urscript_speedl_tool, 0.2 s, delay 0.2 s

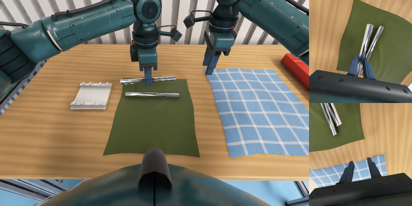R 175 290 414, 0 100 1, 3 -1 100, 38. L -21 315 380, 1 100 -1, 10 -1 -99, 15. Base. Head 0 49. Camera 369, 0 75 66, 100 0 0

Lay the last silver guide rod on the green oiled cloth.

speedl(in_tool([0.000, 0.000, 0.000, 0.00, 0.00, 0.00]), a=5) # right
rq_move(166) # right
speedl(in_tool([0.012, -0.003, 0.081, 0.00, -0.01, 0.05]), a=5) # left
rq_move(255) # left
set_base([0.000, 0.000, 0.00])
set_head([0.00, 0.00])
